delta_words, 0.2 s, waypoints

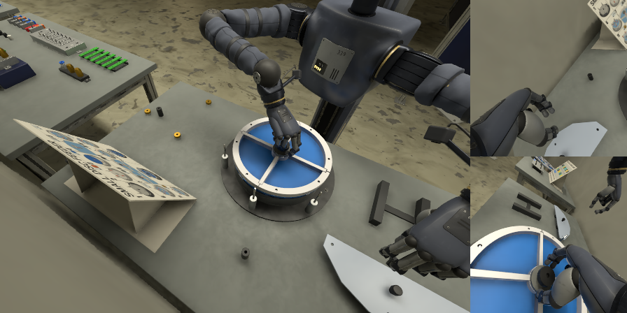R 159 510 435, 0 100 1, 56 1 -83, 50, tips 15 14 124, 24 79 125, 6 80 125, -10 40 66, -21 39 59. L 294 398 97, 0 100 0, 79 0 62, 24, tips 15 -27 125, 24 -66 126, 6 -66 125, -10 -40 66, -22 -39 60. Base. Camera 641, 1 80 60, 100 -1 0

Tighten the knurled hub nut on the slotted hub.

R near 1 ccw 21 close 1t500500500i500500500m500500500r500500500l500500500 L right 0 open 1t500500500i500500500m500500500r500500500l500500500 B500500500
